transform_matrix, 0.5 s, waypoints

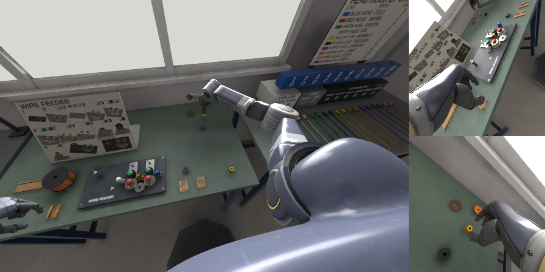R 685 -306 82, 0 0 -100, 98 -20 0, 18, tips 15 24 124, 15 70 125, 6 43 74, -10 40 66, -22 39 59. L 400 438 131, 1 -1 -100, -62 78 -1, 17, tips 15 -24 125, 16 -69 126, 7 -43 74, -10 -41 66, -22 -39 59. Base. Head -26 52. Camera 102 -32 636, 56 -27 -78, -44 -90 0
right matrix: 0.202 0.979 0.004 0.685 0.979 -0.202 0.005 -0.306 0.005 0.003 -1.000 0.082; gripper: 0.018; thumb: 0.015 0.024 0.124; index: 0.015 0.070 0.125; middle: 0.006 0.043 0.074; ring: -0.010 0.040 0.066; little: -0.022 0.039 0.059
left matrix: -0.784 -0.621 0.008 0.400 -0.621 0.783 -0.013 0.438 0.002 -0.015 -1.000 0.131; gripper: 0.017; thumb: 0.015 -0.024 0.125; index: 0.016 -0.069 0.126; middle: 0.007 -0.043 0.074; ring: -0.010 -0.041 0.066; little: -0.022 -0.039 0.059
base: 0.000 0.000 0.000
head: -0.452 0.900

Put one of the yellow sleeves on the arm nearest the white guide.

right matrix: 0.245 0.969 0.011 0.691 0.970 -0.245 0.000 -0.320 0.003 0.010 -1.000 0.062; ring: -0.010 0.040 0.065
left matrix: -0.784 -0.621 0.009 0.400 -0.621 0.784 -0.016 0.438 0.003 -0.018 -1.000 0.131; gripper: 0.016; thumb: 0.015 -0.025 0.125; index: 0.015 -0.069 0.126; middle: 0.007 -0.043 0.075; little: -0.021 -0.039 0.059
head: -0.450 0.900
